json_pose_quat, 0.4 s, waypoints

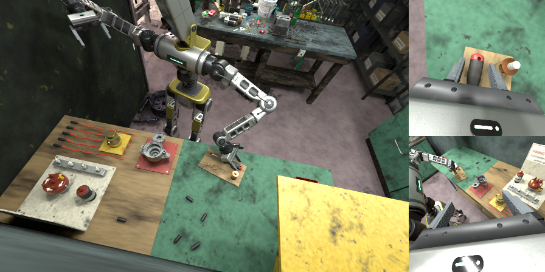R 311 -298 476, 31 79 -53, 94 -35 3, 110. L 311 516 44, -1 66 -75, 100 1 0, 52. Base. Camera 835 490 996, -52 -19 -83, -47 88 9
{"right": {"position": [0.311, -0.298, 0.476], "rotation": [0.265, -0.712, -0.506, -0.408], "gripper": 0.110}, "left": {"position": [0.311, 0.516, 0.044], "rotation": [0.250, -0.659, -0.665, -0.247], "gripper": 0.052}, "base": [0.000, 0.000, 0.000]}

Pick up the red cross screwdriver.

{"left": {"position": [0.310, 0.519, 0.033]}}
